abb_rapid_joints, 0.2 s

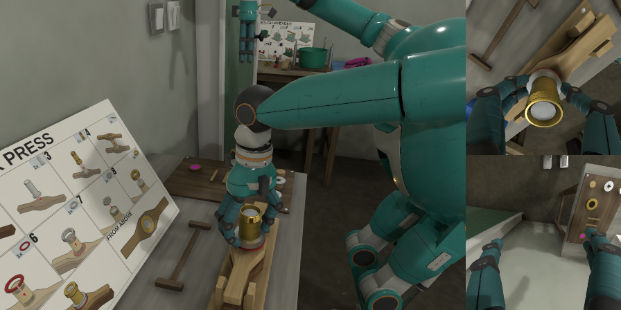R joints 123 62 -76 85 -70 102 143, 524 -174 295, 0 0 -100, 0 100 0, 126, tips 0 -75 146, 12 74 147, -12 74 147. L joints 105 86 -96 96 -79 72 -119, 503 386 75, 1 1 -100, -86 -50 -1, 48, tips 0 35 145, 12 -30 147, -12 -31 147. Torso joints 433. Camera 518 863 473, 3 -89 -45, -100 -5 2
T_ROB_R: MoveAbsJ [123.3,61.6,-75.8,84.6,-70.3,102.3,142.7], vmax, fine, tool0;
T_ROB_R: g_MoveTo 126.1;
T_ROB_R: Set_thumb [0.0,-74.9,145.6];
T_ROB_R: Set_index [11.5,73.6,146.7];
T_ROB_R: Set_middle [-11.5,73.6,146.7];
T_ROB_L: MoveAbsJ [104.7,85.7,-95.9,96.3,-79.2,71.7,-119.1], vmax, fine, tool0;
T_ROB_L: g_MoveTo 48.4;
T_ROB_L: Set_thumb [0.0,35.4,145.4];
T_ROB_L: Set_index [11.5,-29.6,146.8];
T_ROB_L: Set_middle [-11.5,-30.6,147.0];
Set_torso [432.6];

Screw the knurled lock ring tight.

T_ROB_L: MoveAbsJ [104.7,85.7,-96.0,96.7,-79.2,71.4,-146.3], vmax, fine, tool0;
T_ROB_L: g_MoveTo 34.0;
T_ROB_L: Set_thumb [0.0,26.2,144.0];
T_ROB_L: Set_index [11.5,-18.8,144.6];
T_ROB_L: Set_middle [-11.5,-19.2,144.8];
